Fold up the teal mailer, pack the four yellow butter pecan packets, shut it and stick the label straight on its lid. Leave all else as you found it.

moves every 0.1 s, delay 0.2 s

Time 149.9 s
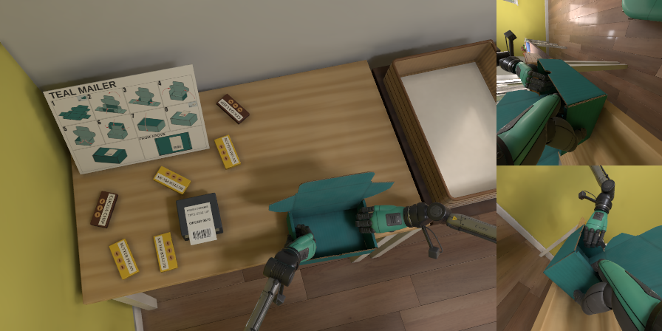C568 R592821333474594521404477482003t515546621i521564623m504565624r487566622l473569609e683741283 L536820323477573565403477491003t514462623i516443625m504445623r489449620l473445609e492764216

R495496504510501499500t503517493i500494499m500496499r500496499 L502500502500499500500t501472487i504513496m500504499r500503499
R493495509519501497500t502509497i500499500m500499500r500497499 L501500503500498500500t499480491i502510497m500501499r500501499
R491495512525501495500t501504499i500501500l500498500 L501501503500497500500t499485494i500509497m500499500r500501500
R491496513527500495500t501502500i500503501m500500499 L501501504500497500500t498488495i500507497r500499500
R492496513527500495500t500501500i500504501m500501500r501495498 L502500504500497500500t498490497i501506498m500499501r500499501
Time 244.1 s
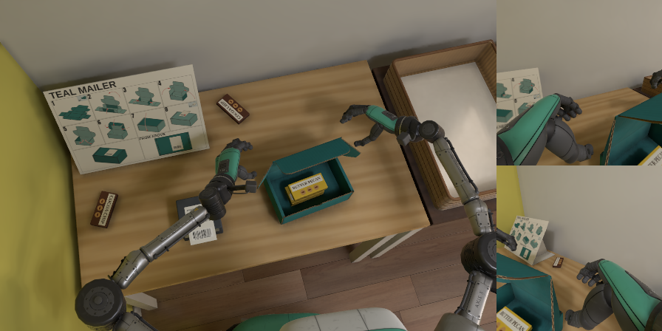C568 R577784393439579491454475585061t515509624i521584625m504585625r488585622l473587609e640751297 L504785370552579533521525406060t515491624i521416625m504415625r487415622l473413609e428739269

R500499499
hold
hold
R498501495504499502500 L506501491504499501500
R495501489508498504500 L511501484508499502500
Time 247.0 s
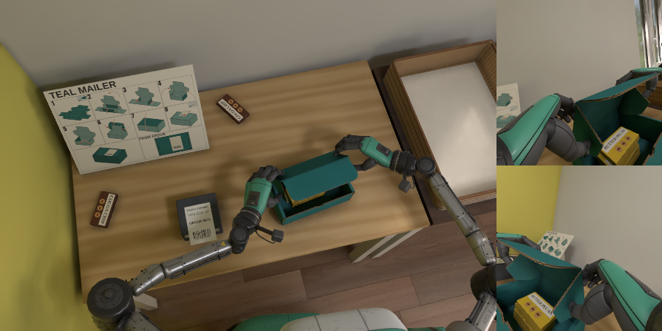C568 R572795372428570501446444563054t515513625i521582626m504581626r488581622l473584609e651772282 L525796354553570549502556417057t514490625i521416626m504419625r487419622l473416609e429756269

R502512495508498501500e496516492 L501513495507502505500t501499500i499501500m500501500r500501500l500502500
R503511496509498500500t501508500i500498500m500498500e496514494 L501512495507502506500t501484499i499508500m500505499r500504500l500505500
R502510497507498500500t501517499i500493500m500496499r500496500l500496500e496512496 L501510496505502505500t501472497i499514500m500508499
Rt500523497i500489500m500494499r500501500l499500500 L500508499t501470495i500517499m500510498
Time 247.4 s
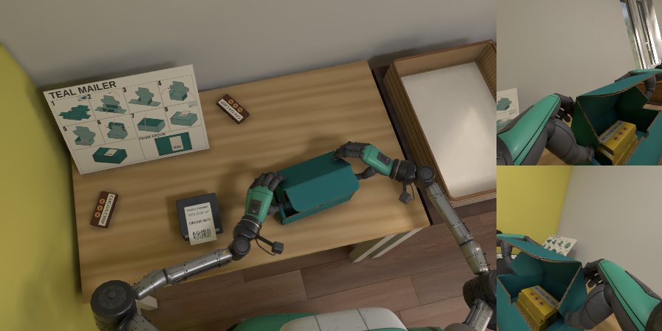C568 R573799371427568506446437555062t516507624i521586625m504582626r488582622l473584609e650778278 L525800352551567554497564423062t516493624i521414625m504417626r487419622l473417609e429759268

Rt499515498m500495499r500496500l500496500 Lt501485497i500511499m500506499
Rt500508499i500493500m500494500r500494500l500494500 Lt501494499i500511498m500509499r500506500l500505500
Rt500501500m500495500r500490500l500490500 Lt501502501i500508499m500507500r500510500l500509500
Rt500499501m500495500r500492500l500492500 Lt501504502i500506500
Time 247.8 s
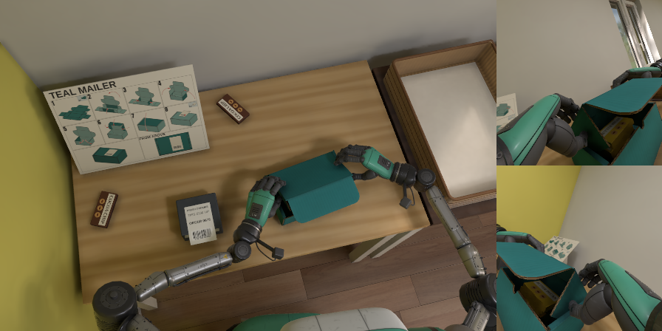C568 R574801371427567508445434551035t515527623i521577625m504577625r488579622l472581609e649780278 L526802352549567555494566425029t515468621i521423625m504425624r487422622l473421609e429760268

Rt501498501r500494500l500494500 Lt501505501i500502500m500502500
L500502500t501506501i499500500
Rm500498500r500497500l500498500 Lt501506501
Rt501499500l500498500 Lt501505501
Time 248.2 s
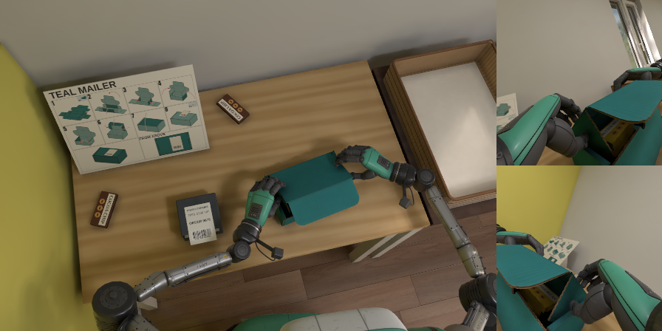C568 R573801371427567508445434551033t514525624i521574625m504572625r488569622l473571609e649780278 L525802351549567555494566425030t514472623i521427625m504429625r487432622l473429609e429760268

Lm500501500
Lt501503500i501499500
Rt501499500
hold
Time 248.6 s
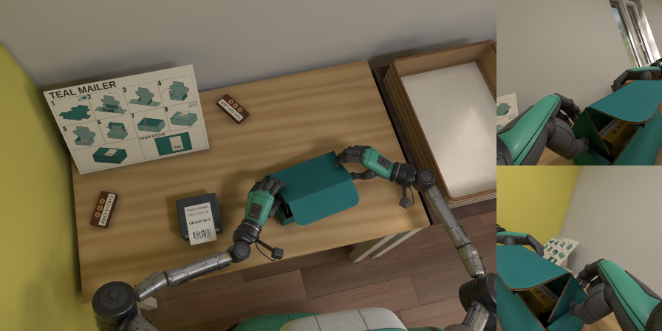C568 R573801371427567508445434551033t514524624i521573625m504572625r488567622l473569609e649780278 L525802351549567555494566425035t514477624i520426625m504428625r487432622l473429609e429760268

Lt501502501
Rt501499501 L498497500m500501500
R499499501t501496501i500503500m500502500r500504500l500504500 L489481498498499501500t501506501i500496501m500496501r500494500l499495501
R499498501500500501500t501490501i500508500m500508500r500512500l500511501 L481463497495497501500t501514501i500488501m500487501r500486501l499485501e486473484
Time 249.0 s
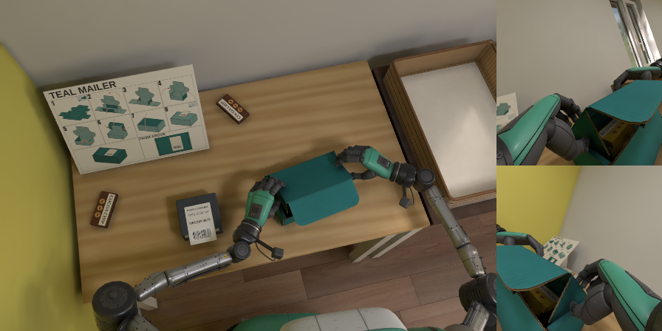C568 R573801371427567508445434551034t514523624i521573625m504571625r488567622l473569609e649780278 L525802351549567555494566425037t514478624i521425625m504428625r487432622l473429609e429760268

R498498501t501487500i500510500m500512500r500513500l501514500 L487454497489494503500t501518500i500484500m500481500r500479500l500478498e492462494
R498498501500501501500t501488500i500509500m500511500r500513500l500514499 L498459497483491505500i500487499m500484499e501459508
R499499502500501501500t502488500i500506500r500508500l500508499 L508464498478489508500r500488499
R500499502t502489500i500502500m500502500 L512466499475487509500l500497499
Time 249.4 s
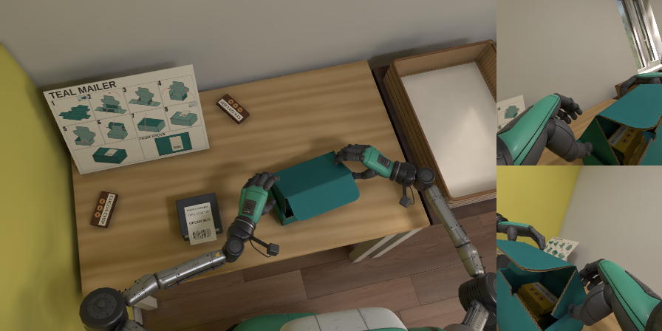C568 R573800371426567508446434551050t514516624i521582625m504581625r488579622l473581610e648780278 L520789350544574551497558418066t515494625i521412626m504413626r487415623l472411609e426747266

R500499502500500501500t501489500 L517469500474487509500
Rt501489500i500499500 L522475501474487509500l500500501
Re499501501 L529483504474487509500l499500500e549464541
Ri500499500 L536490506474487508500l500501500e559470541
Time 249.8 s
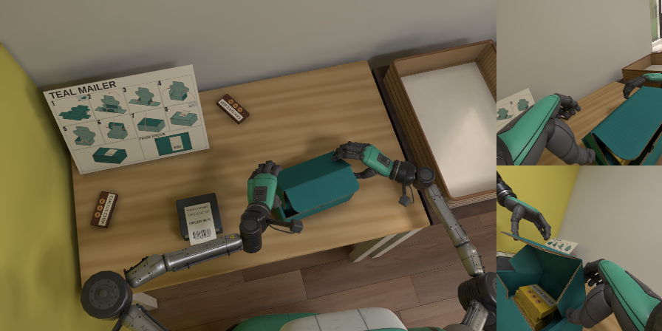C568 R573799372425566509447433552059t516511624i521586625m504585625r488585622l473587609e648780279 L525777349528591529507528404076t515499624i521408625m504407625r487407622l473406607e436731279

Rt500491499 L543497509475487508500l500499500e566479539
R500502499 L547503510475487508500e574489536
L545509510477489508500e573498529
L540513509481490506500e565505520
